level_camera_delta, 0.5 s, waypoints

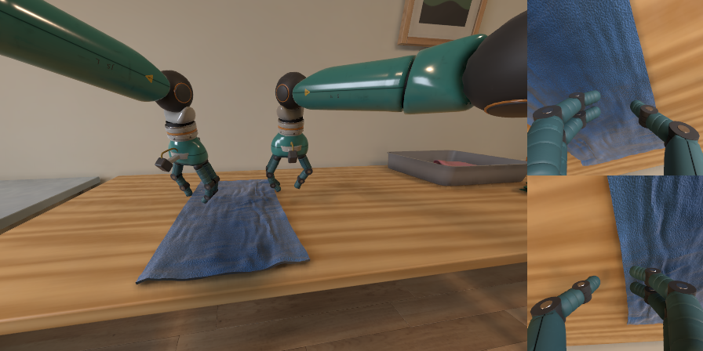R 66 174 482, 2 97 24, -100 3 -1, 37, tips 0 -28 145, 12 26 147, -12 27 147. L -166 181 434, 2 97 23, -94 -6 32, 38, tips 0 28 146, 12 -27 147, -12 -27 147. Base. Head -9 17. Camera 261, 0 30 95, 100 0 0

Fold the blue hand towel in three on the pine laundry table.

R500505438492432488501t500500500i500501500m500500500 L497505437493544510499t500501500i500500500m500499500 E500500
